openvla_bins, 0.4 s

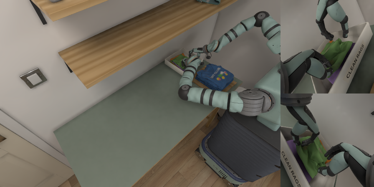R 425 -292 1296, -13 48 86, -83 -54 17, 35, tips 13 15 105, 18 63 105, 3 63 105. L 359 -216 1290, 6 47 88, 31 83 -47, 3, tips 14 -33 102, 18 -46 103, 4 -51 104. Base. Camera 1720, -7 -62 -78

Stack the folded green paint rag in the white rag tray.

128 128 128 128 128 128 113 128 128 128 128 128 128 128 128 128 128 127 129 128 128 128 0 128 126 128 127 130 128 128 130 128 128 128 128
